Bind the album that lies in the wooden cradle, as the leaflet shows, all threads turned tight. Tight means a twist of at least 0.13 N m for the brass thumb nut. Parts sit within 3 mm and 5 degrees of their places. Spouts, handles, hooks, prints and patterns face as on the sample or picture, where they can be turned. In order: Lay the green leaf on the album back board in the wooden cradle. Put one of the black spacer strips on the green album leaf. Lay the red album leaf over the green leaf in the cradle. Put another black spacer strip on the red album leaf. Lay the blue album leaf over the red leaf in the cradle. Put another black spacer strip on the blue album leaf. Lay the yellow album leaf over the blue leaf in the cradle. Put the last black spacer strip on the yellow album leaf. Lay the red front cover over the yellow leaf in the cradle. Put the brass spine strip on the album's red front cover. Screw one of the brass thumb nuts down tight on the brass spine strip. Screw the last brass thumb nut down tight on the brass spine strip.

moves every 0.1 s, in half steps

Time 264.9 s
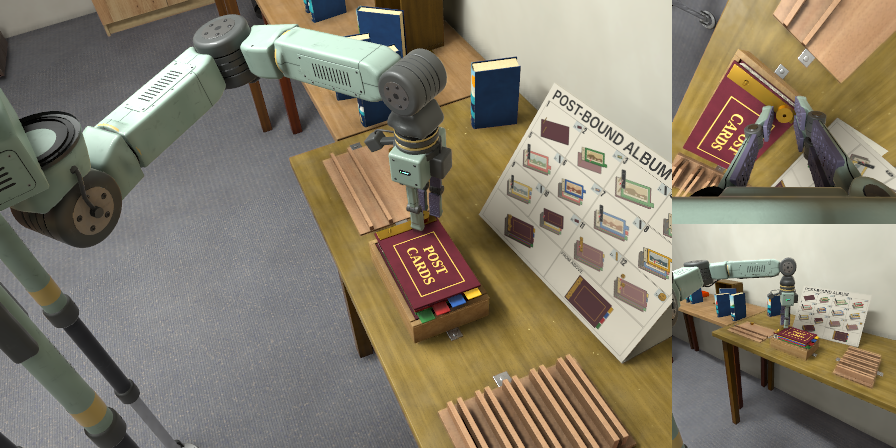C545 R508679428501600500553500584027e436627482

hold
hold
R500500500500474500500
R500500500500430500500
R500500500500398500500e500496500
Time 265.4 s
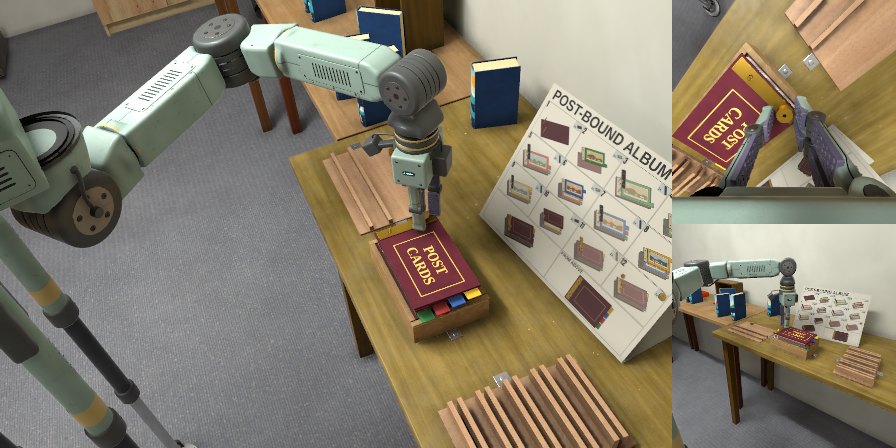C545 R508679428500600500533500595026e436627482

R500500500500386500500
R500500500500384500500
R500500500500384500500
R500498500500382498500
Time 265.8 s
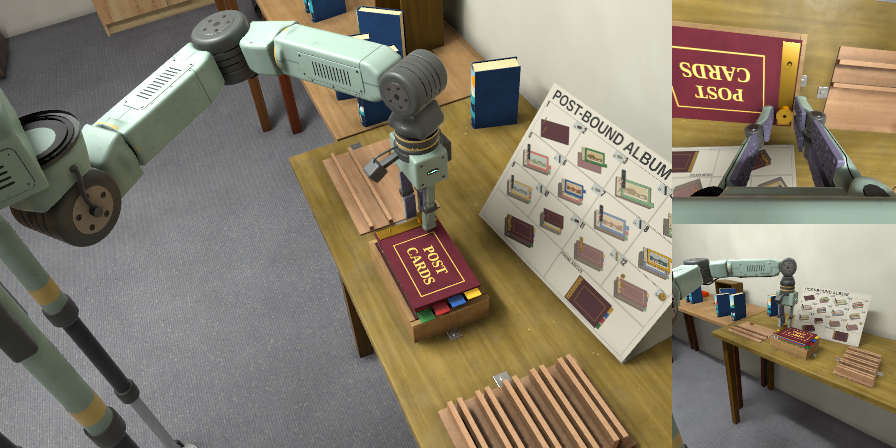C545 R508679428500600500461500592026e436625482

R500500500500382498500
R500500500498384500500e500498500
R500500500498384500500
R500500500500384500500
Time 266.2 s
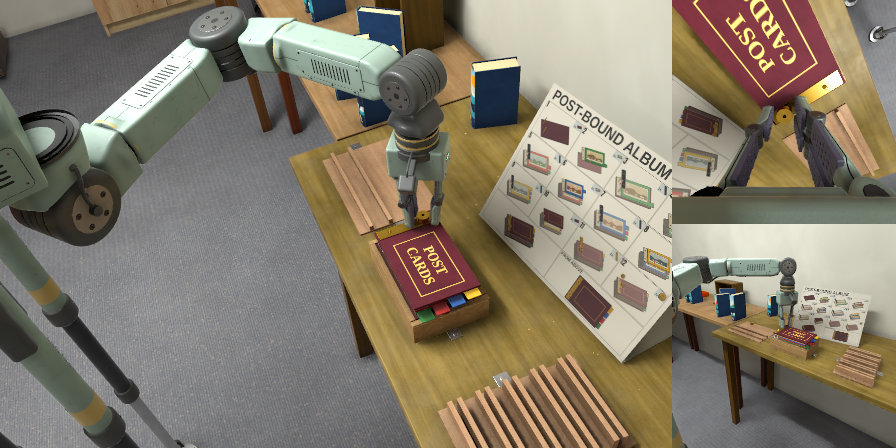C545 R509679428500600500402500520026e436624482

R500500500500384500500
R500500500500384498500
R500500500500386500500
R500500500498384500500
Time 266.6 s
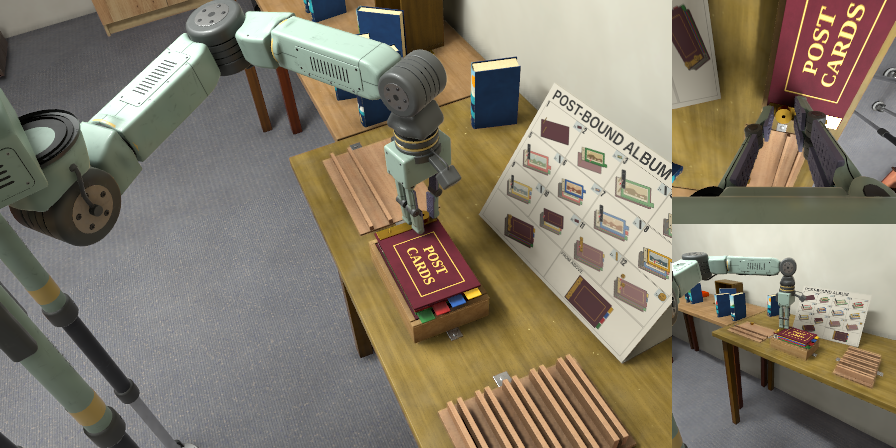C545 R508679428500600501421501439026e436620482

R500500500498384500500
R500500502500384500500
R500498500500382500500
R500500498500384498500
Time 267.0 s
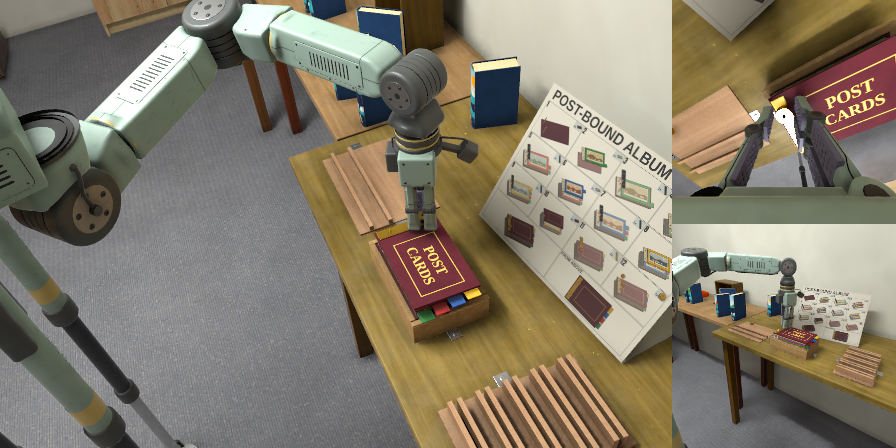C545 R508679428500600500484500401026e435616481

R500500500500386500500e498486498
R500500500500382500500
R500500500500382500500
R498500500500384500500
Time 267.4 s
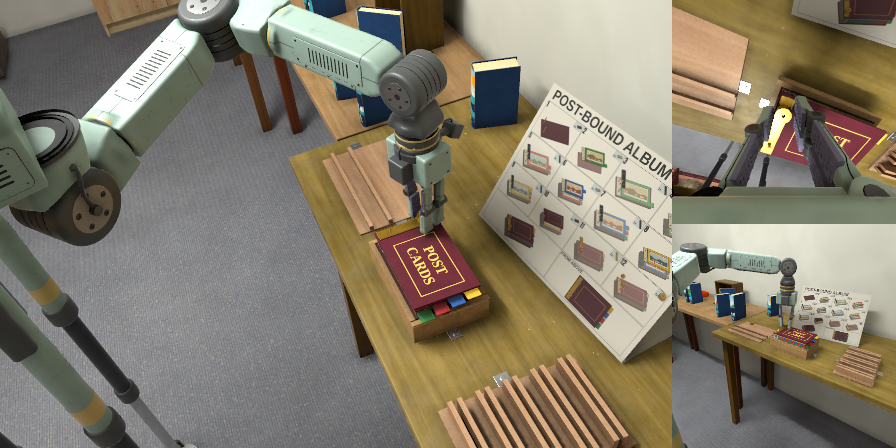C545 R508679428500600500571500429026e435613481

R500498500500384498500
R500500500500382500500
R500500500498382500500
R500500500498386500500e497482496
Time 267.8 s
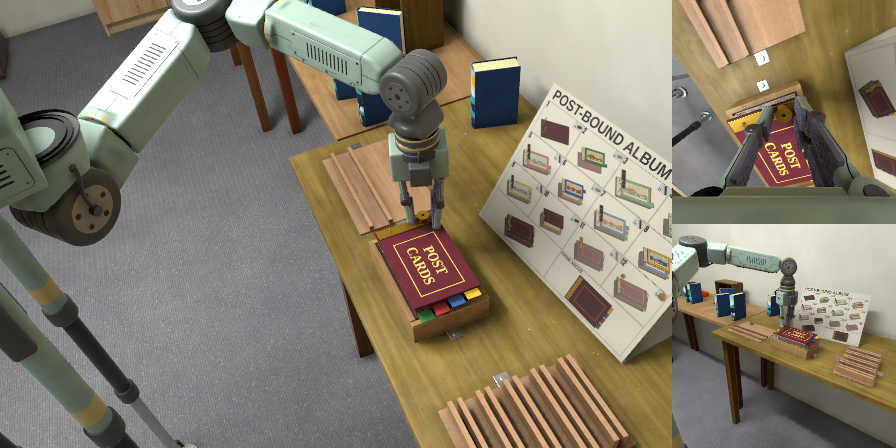C545 R508679428500600500600500507026e434607479

R500500500500382498500
R500500500500408500500
R500500500500456500500
R500500500500488500500
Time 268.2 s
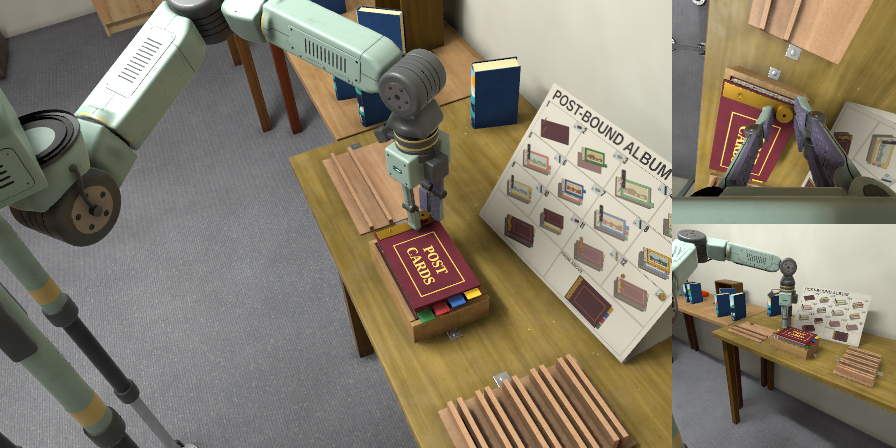C545 R508679428500600500577499564026e434603478

R500500500
hold
R500500500500502500474
R500500500
hold
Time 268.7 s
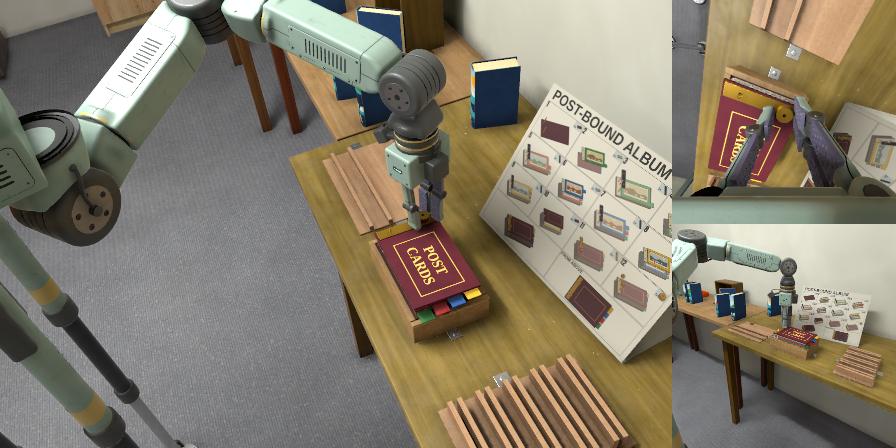C545 R508679428500600500577499564023e434603478

hold
hold
hold
hold
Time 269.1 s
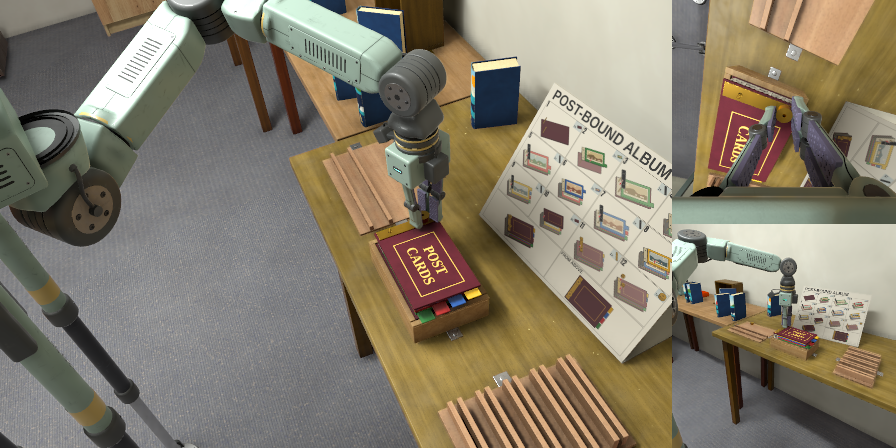C545 R508679428500600500577499564019e434603478

hold
R500500500500524500500
R500500500500570500500
R500500500500604500500
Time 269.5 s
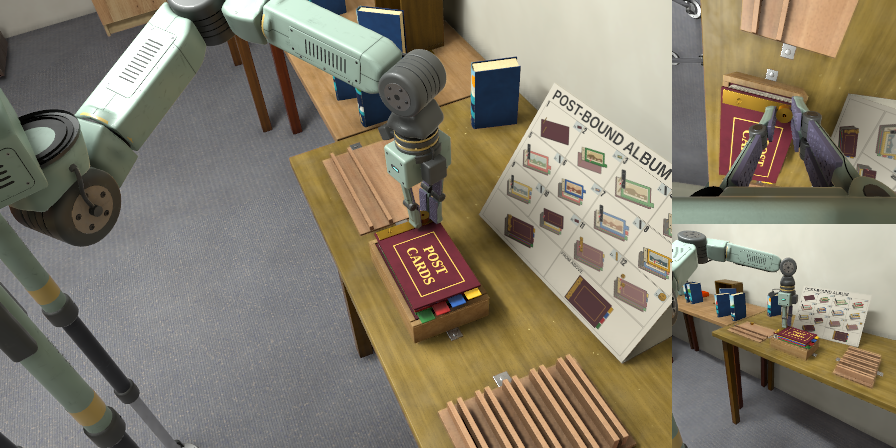C545 R508679428501600500589499545019e434605478

R500500500500616500500
R500500500500618500500
R500500500502618500500e503532508
R500500500502614500500
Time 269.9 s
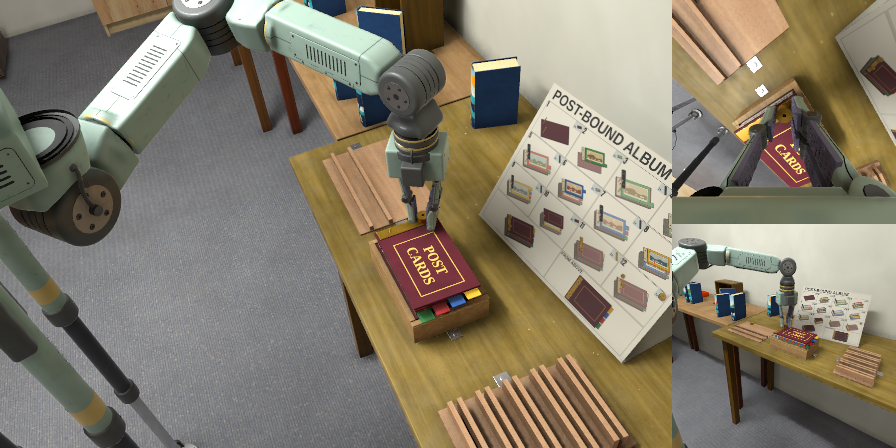C545 R508679428501600500593499463019e434611480

R502500500500616500500
R502500500500616502500
R502500500500618500500
R500500498500614500500
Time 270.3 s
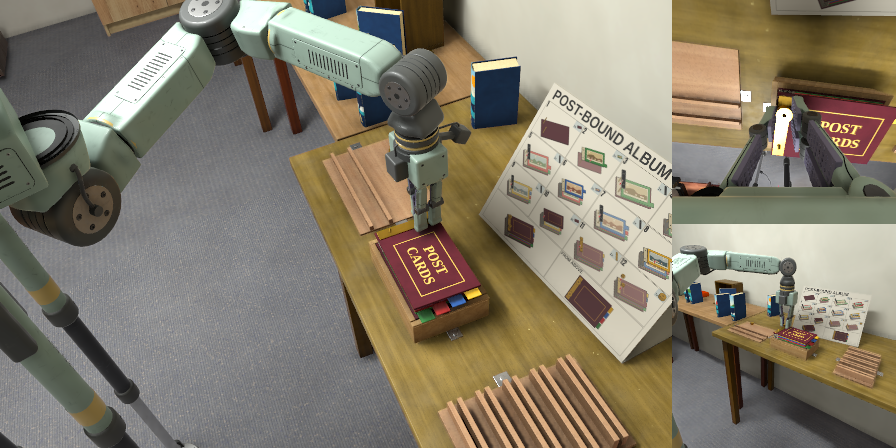C545 R508679428500600500533500406019e435615481

R502500498502616500500
R502500500502616500500
R500500500500616500500
R500500500500616500500
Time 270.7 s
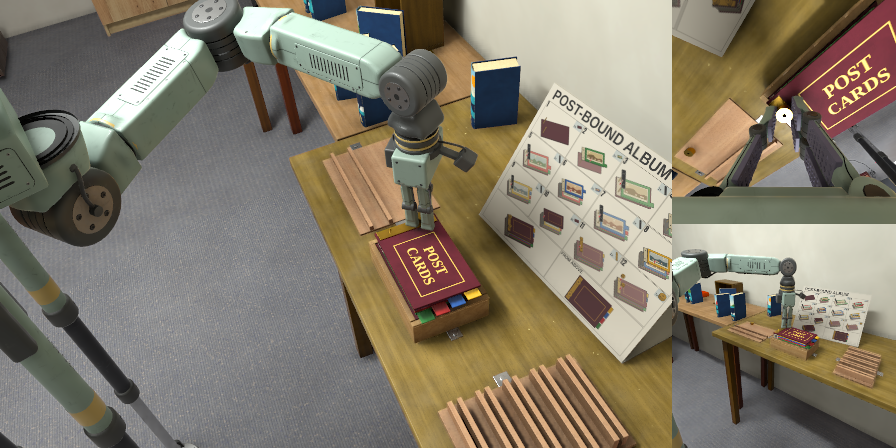C545 R508679428500600500451500413019e435619482

R500500498500616500500
R500500498500616500500
R500500498500616500500
R500500498500616500500
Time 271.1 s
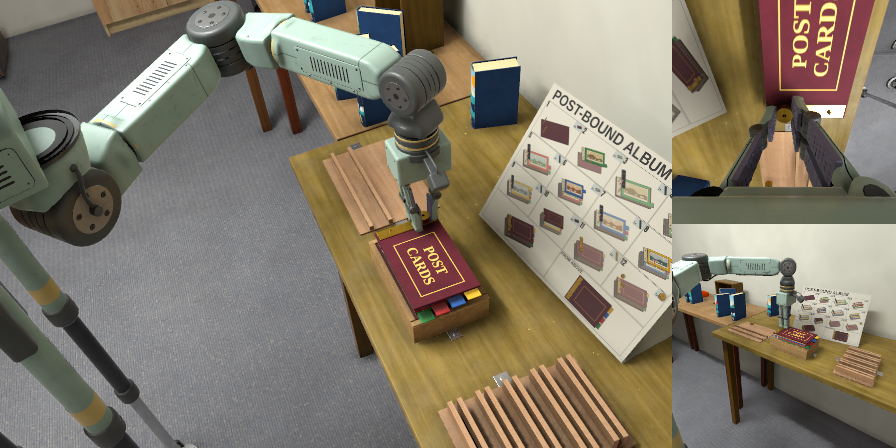C545 R509679428501600500402501480019e435622482

R500500498502618500500
R500500500502618500500e504520500
R500500500500618502500
R500500500500620502500
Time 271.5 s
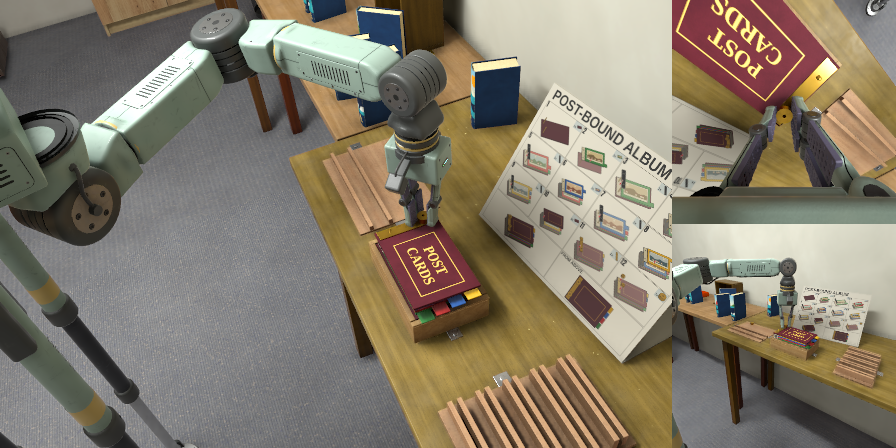C545 R509679428500600500420500560019e436625482

R500500500500618500500
R500500500500616500500
R500500500500616500500
R500500500502616500500
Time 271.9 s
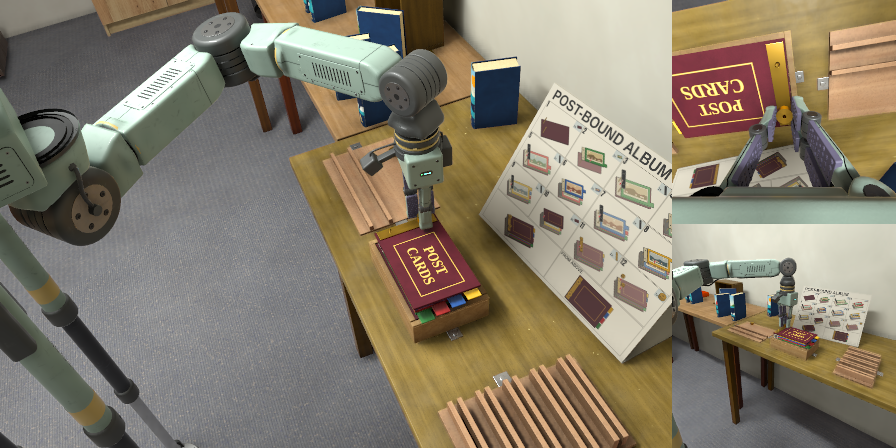C545 R508679428500600500494500600019e436627482

R500500500502616500500
R500500500500596500500
R500500500500550500500
hold
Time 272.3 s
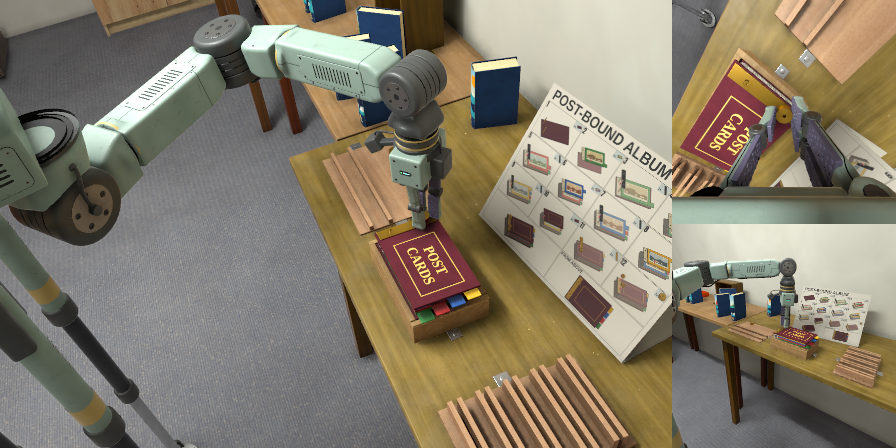C545 R508679428500600500553500585019e436628482

hold
hold
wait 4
R500500500500500500510
R500500500500500500508
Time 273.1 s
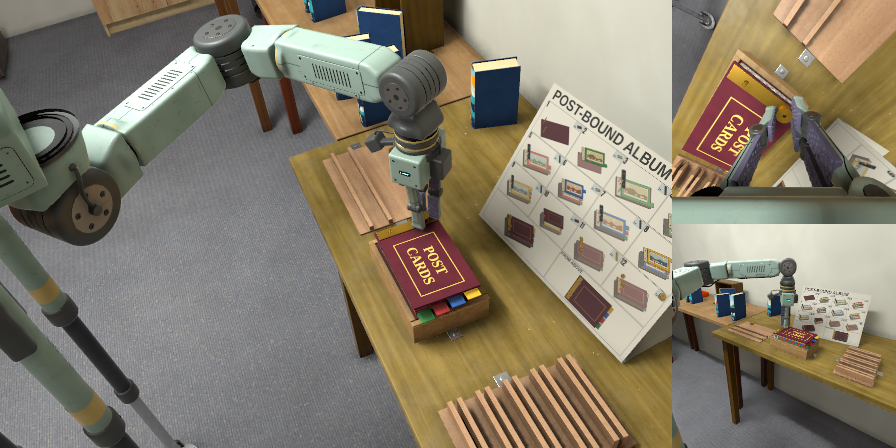C545 R508679428500600500554500584019e436627482

hold
hold
R500502500500474500500
R500502500500430500500
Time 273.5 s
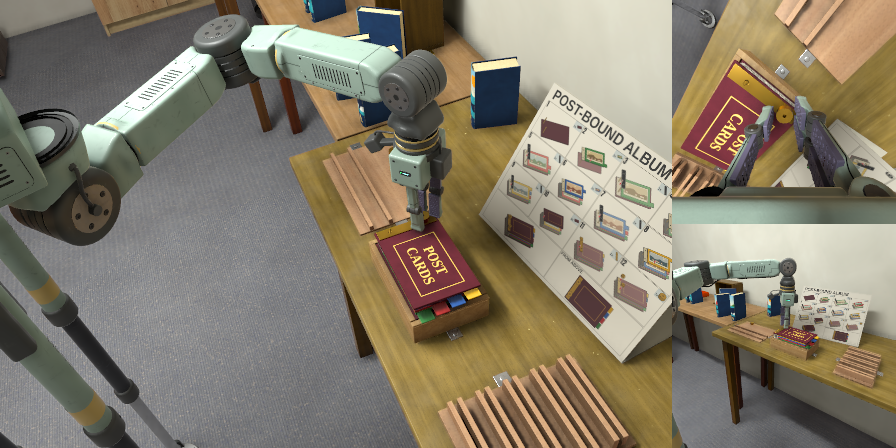C545 R508679428500600500548500588027e436627482

R500500500500396500500e500502500
R500500500500386500500
R500500500500382500500
R500500500500384498500
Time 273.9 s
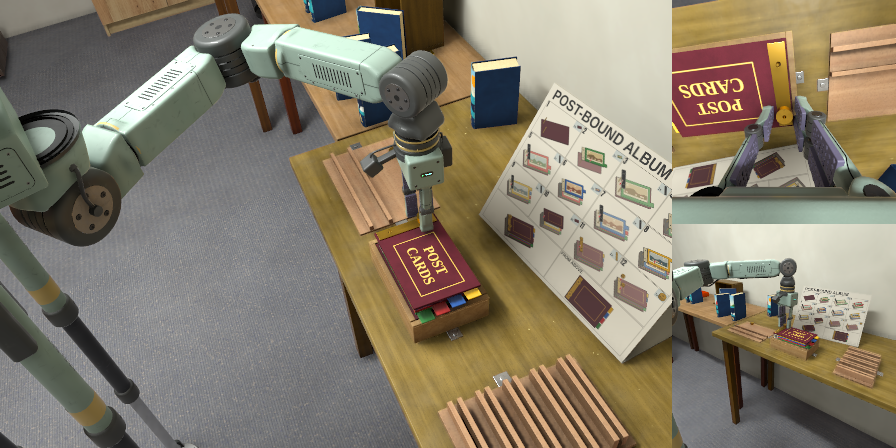C545 R508680428500600500470500596027e436627482

R500500500500384498500
R500500502500386500500
R500500502498382500500
R500500500498382498500
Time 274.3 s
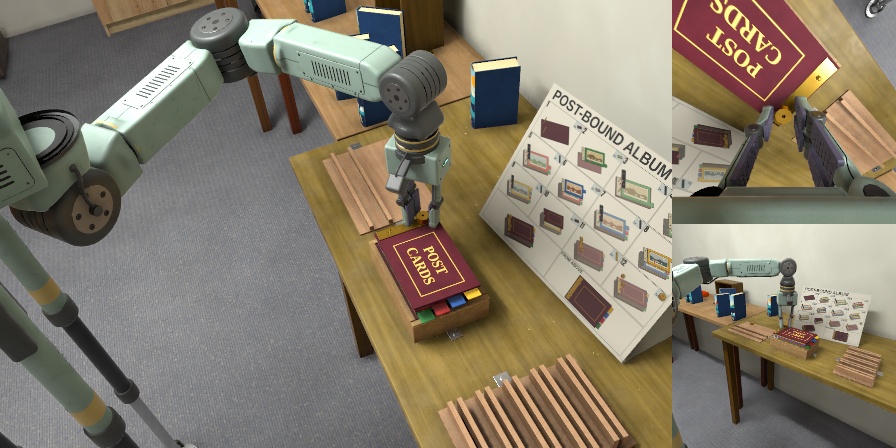C545 R508680428500600500409500540027e436624482

R500500500500384500500
R500500498500384500500
R502500500500386500500
R500500500500384500500
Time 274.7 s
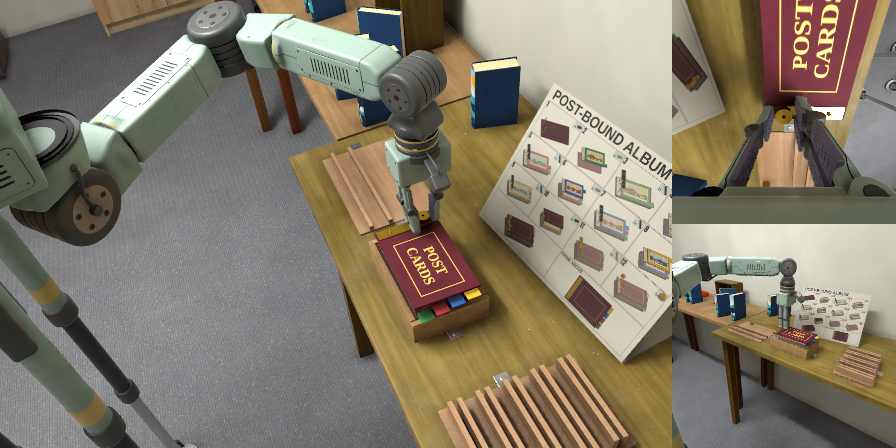C545 R508680428500600500409500458027e436621482

R500500500500384498500e498492500
R500500500500384498500
R500500500498384500500
R500500500498384500500
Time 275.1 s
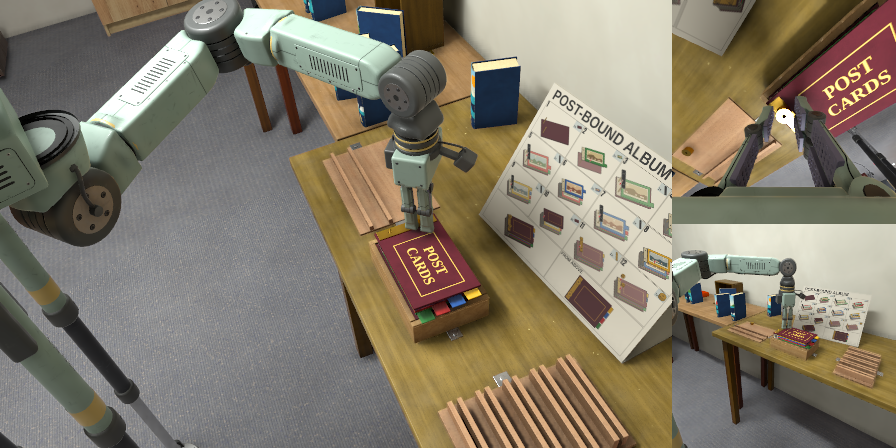C545 R508680428500600500462501408027e435619482

R500500500500382500500
R500500500500386500500
R500500500500386500500
R500500500500384500500
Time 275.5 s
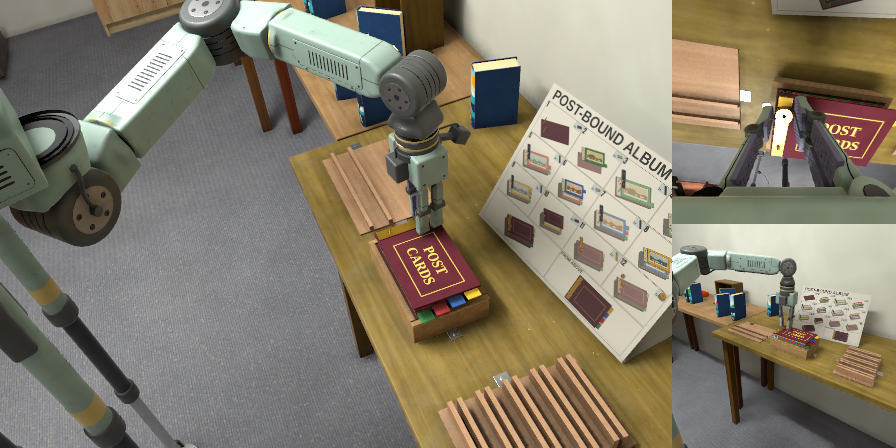C545 R508680428500600500553500416027e435614481

R498500500500382500500e496482498
R500500500500384498500
R500500500500384498500
R500500500500384500500
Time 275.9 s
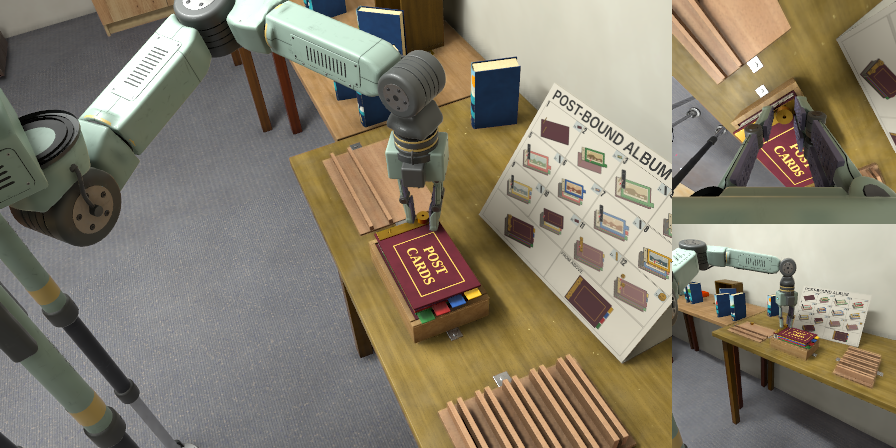C545 R508680428501600501599499485027e434610480

R500500498498384500500
R500500500498382500500
R500500500500410500500e499486496
R500500500500454500500
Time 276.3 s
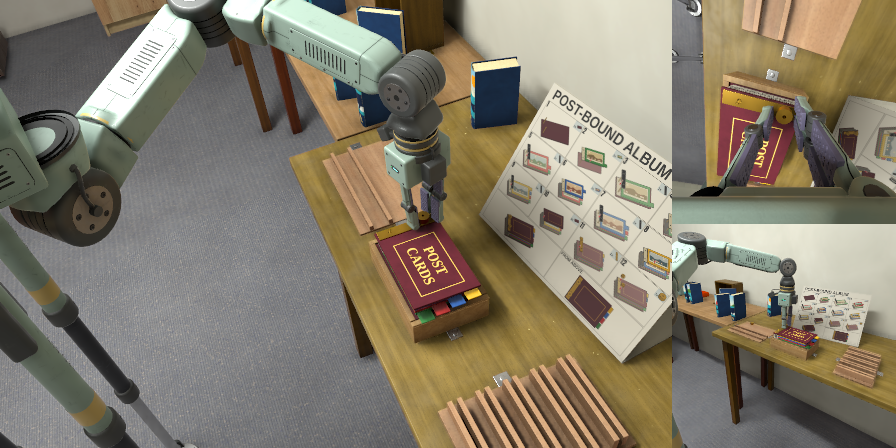C545 R508680428500600500580499560027e434605479

hold
hold
hold
R500500500500500500473
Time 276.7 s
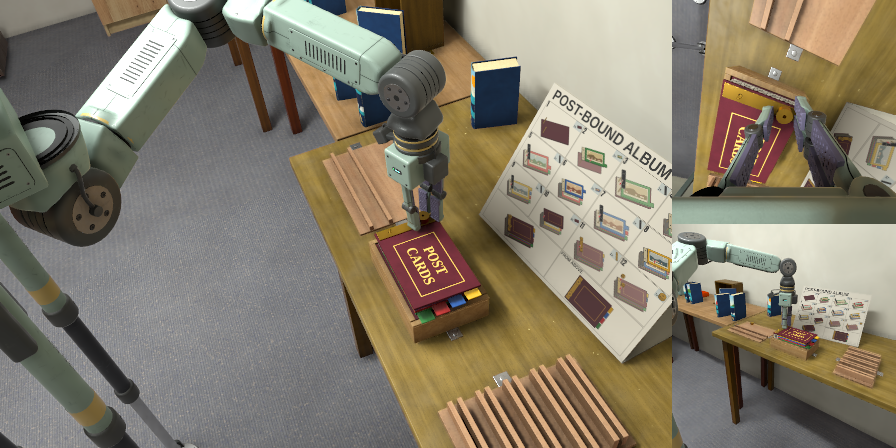C545 R508680428501600500577500564027e434605479

hold
hold
hold
hold
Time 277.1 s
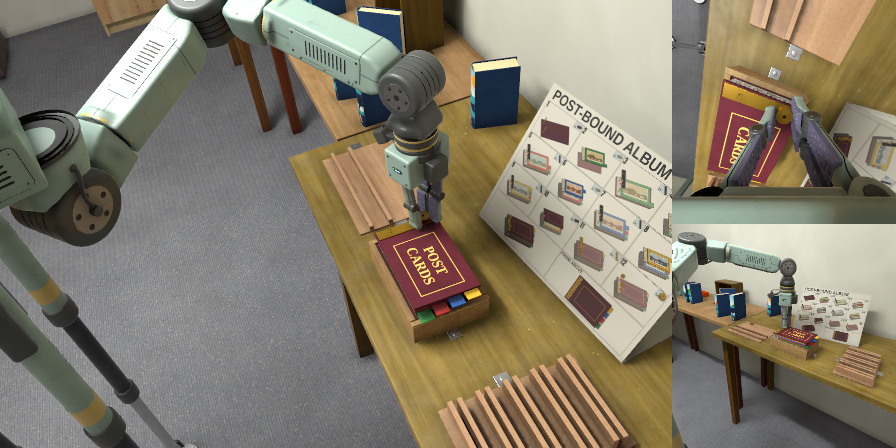C545 R508680428501600500576500565019e434605479

hold
R500500500500522500500
R500500500500568500500
R500500500500604500500
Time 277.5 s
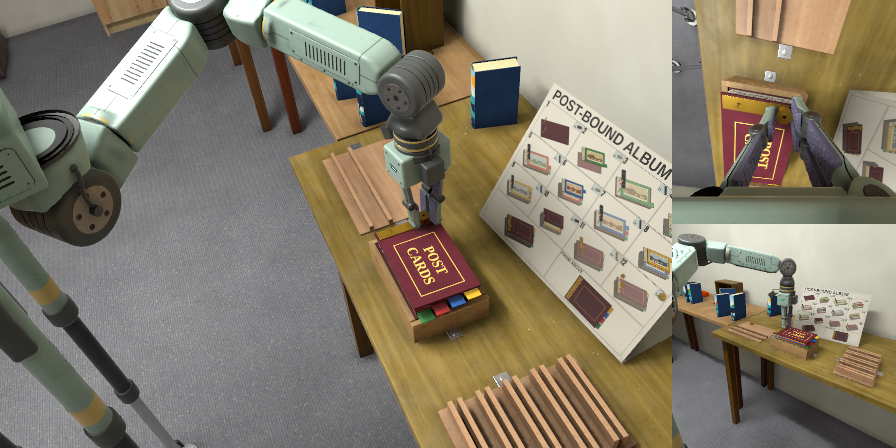C545 R508680428501600500593499538018e434606479

R500500500500618502500
R500500500502616502500
R500500498502620500500
R500500498500620500500
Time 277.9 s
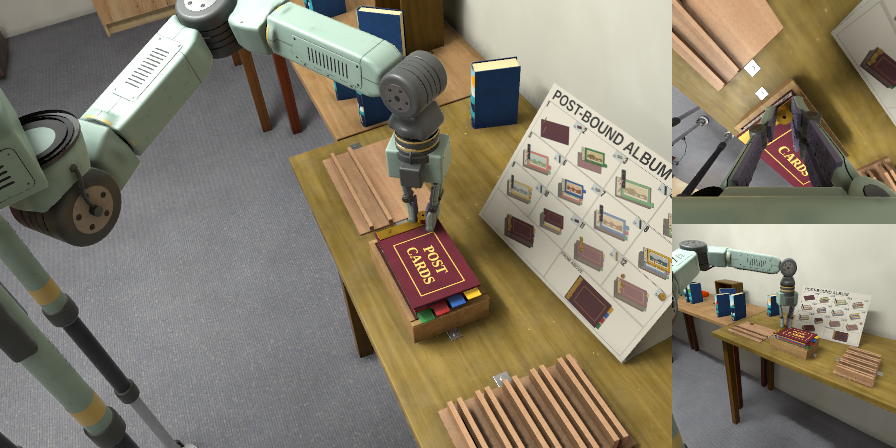C545 R508680428500600501589500455019e435611480

R498500500498616500500
R498500500500616500500
R500500500500620500500
R500500500500618502500e503528504
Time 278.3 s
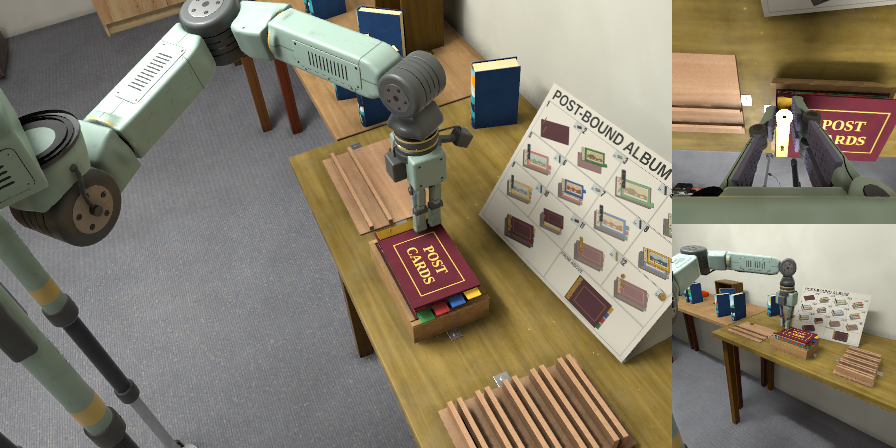C545 R508680429501600500525500403019e435615481

R500500500500618502500
R498502500500618500500
R498500500500618500500
R498500500502618500500
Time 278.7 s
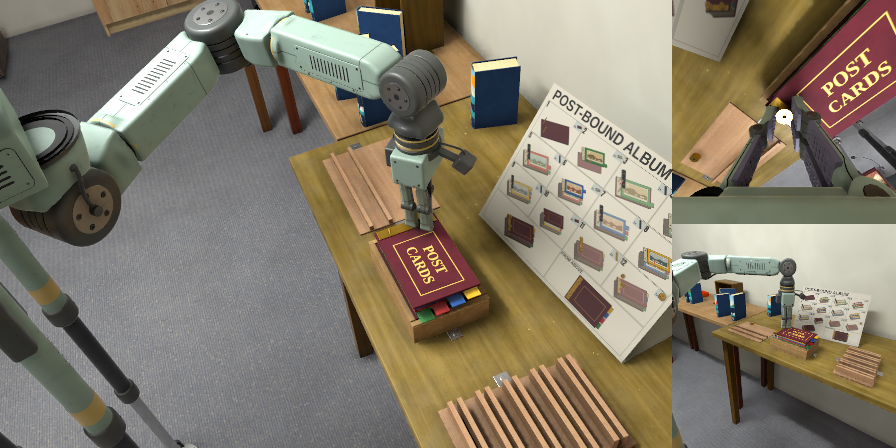C545 R508680429500600500444500417018e435620482

R500500498500622500500
R500500498500618500500
R500500500500620500500
R498500500500620500500
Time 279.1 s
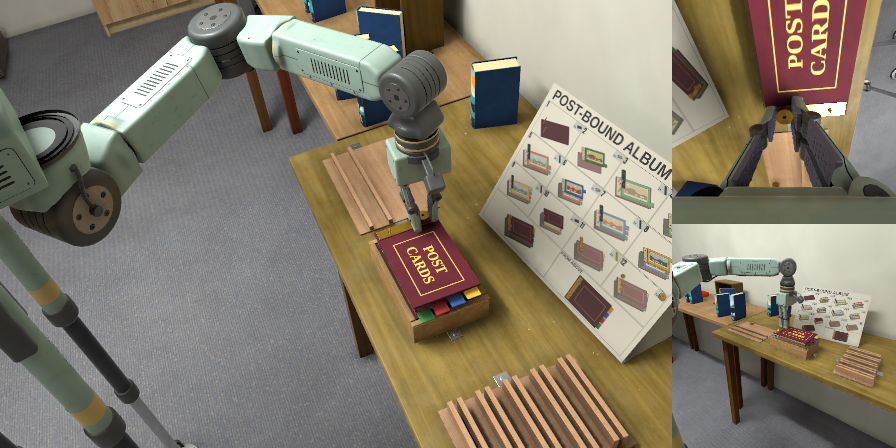C545 R509680428500600500401500488019e436622482

R498500500500620500500
R500500502502620500500
R501500504502618500500
R503500506502620500500
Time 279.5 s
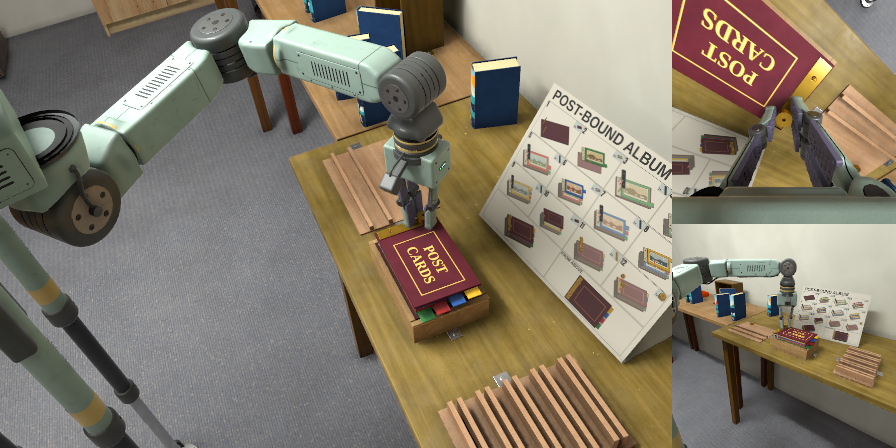C545 R508680428500600500426500567020e436625482

R503498504500616498500
R502500500500620498500e500516502
R500500500500618500500
R500500500500620500500
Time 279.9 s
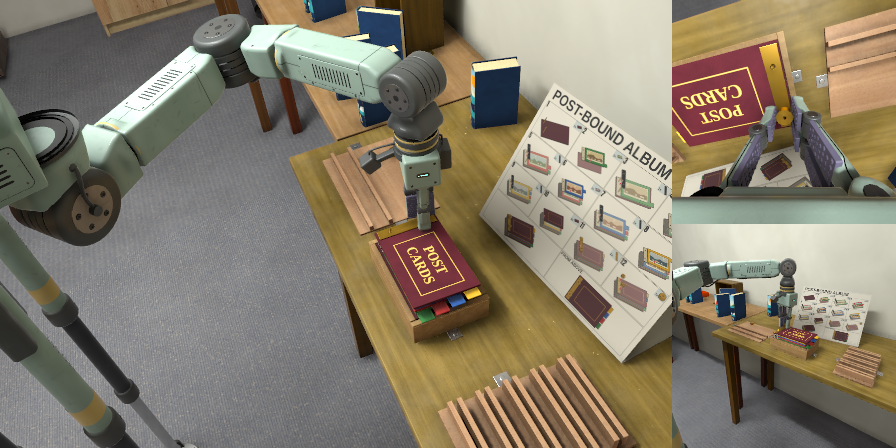C545 R508680428500600500502500600019e436627482

R502498500500618500500
R500500500502596498500
R500500500502554498500
hold
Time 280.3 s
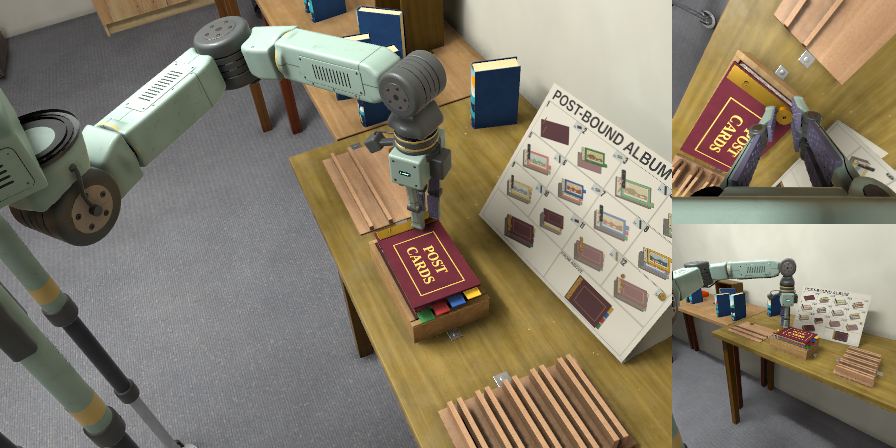C545 R508680428500600500554500584019e436628483

R500500498500504500500
hold
hold
R500500500500500498510
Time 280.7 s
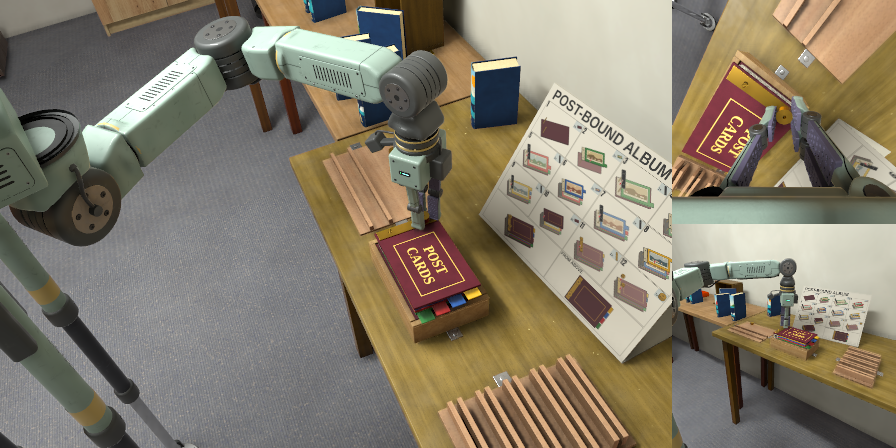C545 R508680428500600500554500584018e436628482

R500500500500500498508
hold
hold
hold
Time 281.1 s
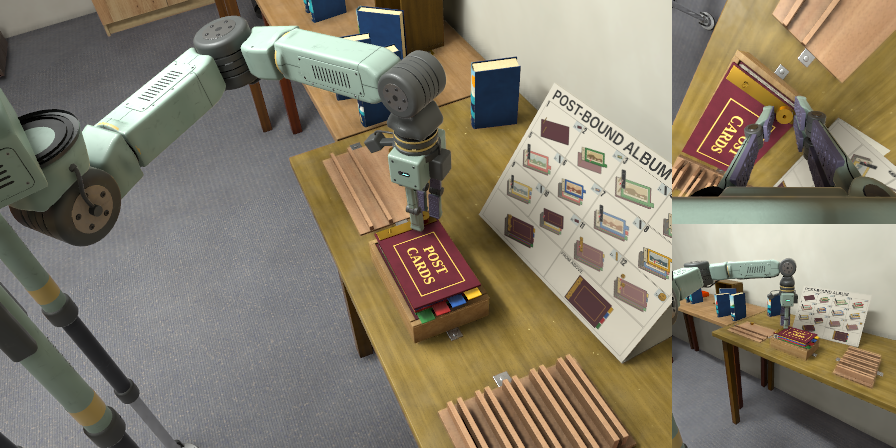C545 R508680428501600500555500584026e436628483

hold
R500500500500478500500
R500500500500436500500
R500500500500402500500
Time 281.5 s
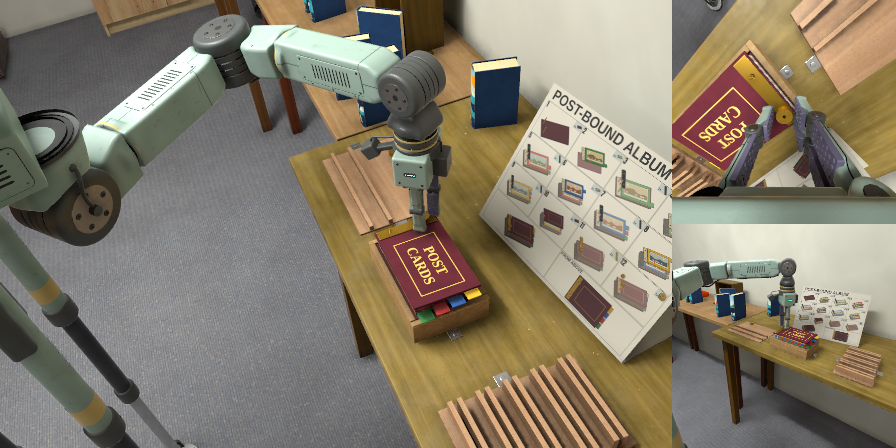C545 R508680428501600500536500593027e436627482

R500500500500390500500
R500500500500388500500e500500500
R500500500498388500500
R500500500498406500500
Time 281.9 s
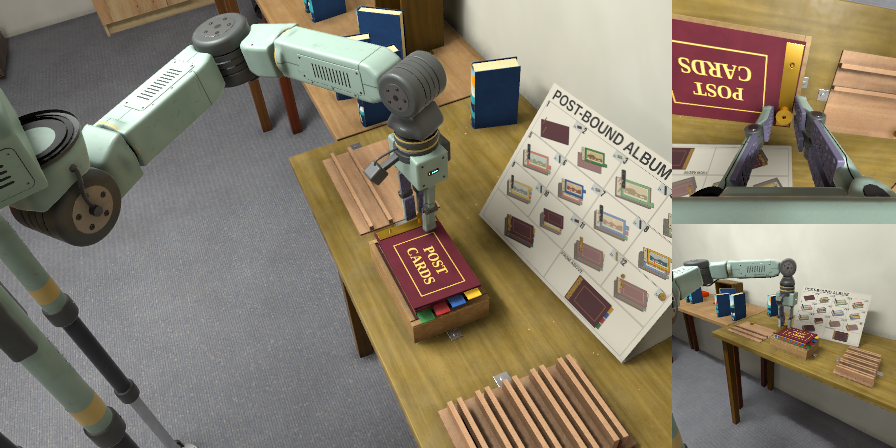C545 R508680428500600500448500586027e436627482

R500500500500452500500
R502500500
hold
hold
R500500500500500500474
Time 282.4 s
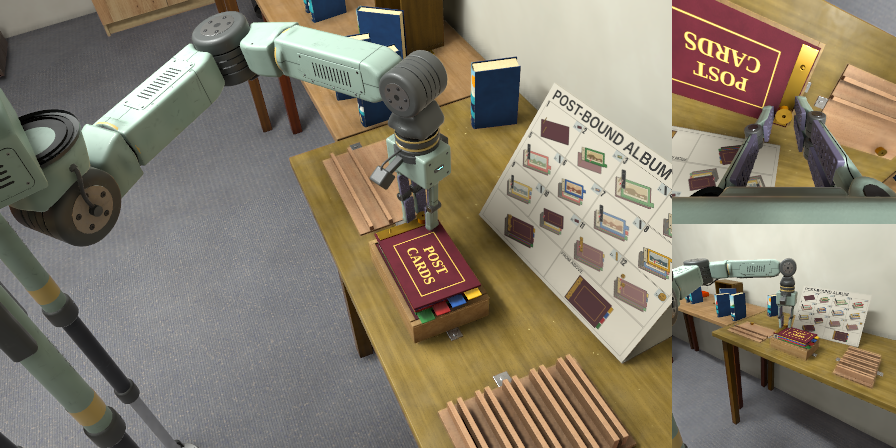C545 R508680428500600500438500579027e436626482

hold
hold
hold
hold
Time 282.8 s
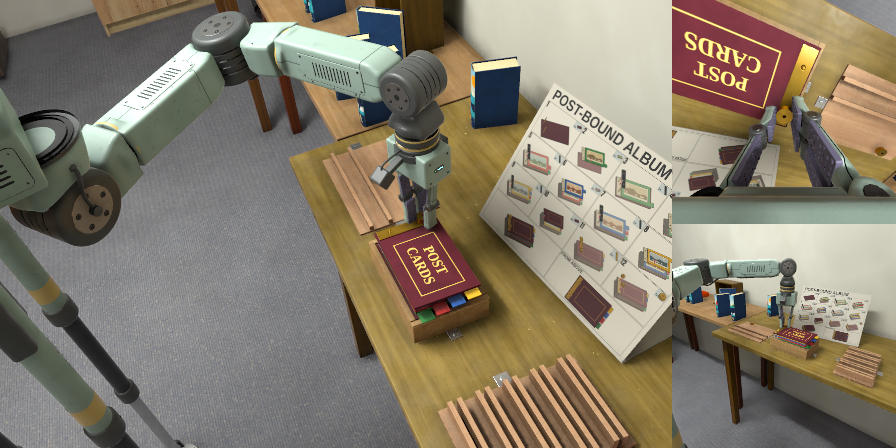C545 R508680428500600500438500579019e436626482

hold
R500500500500522500500
R500500500500564500500
R498500500500600500500
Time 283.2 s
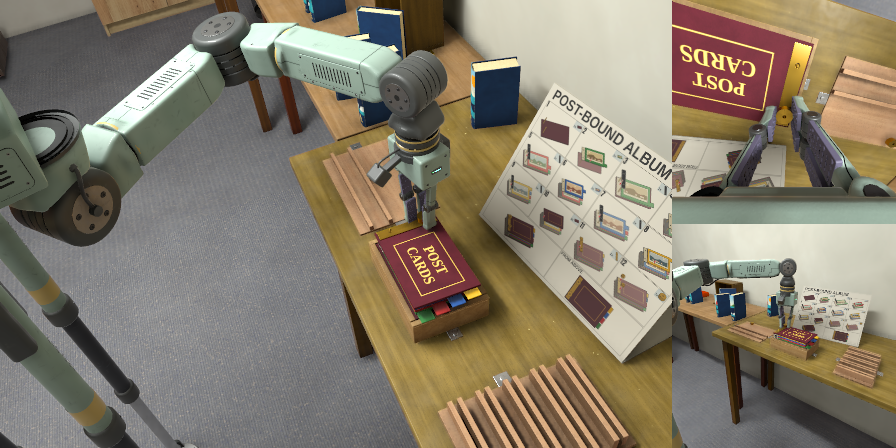C545 R509680428500600500448500585019e436626482

R498500500500612500500
R500500500502592500500
R500498500500550500500
R500500500500518498500
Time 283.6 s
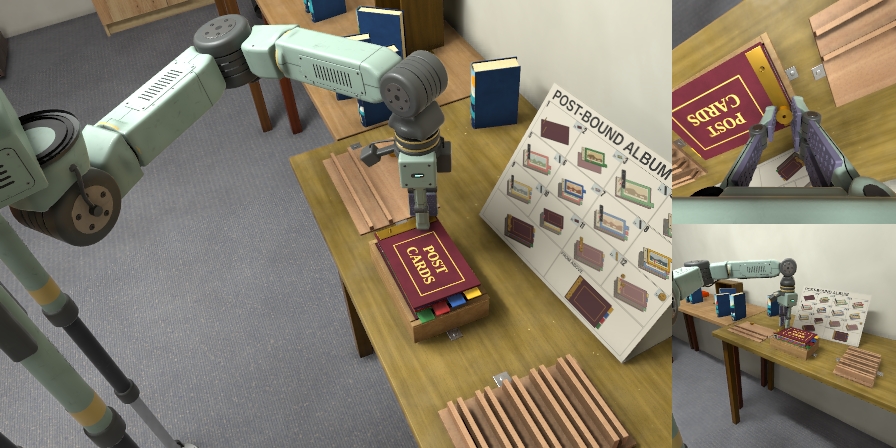C545 R508680428500600500513500599018e436627482

hold
hold
R500500500500500500510
R500500500500500500509
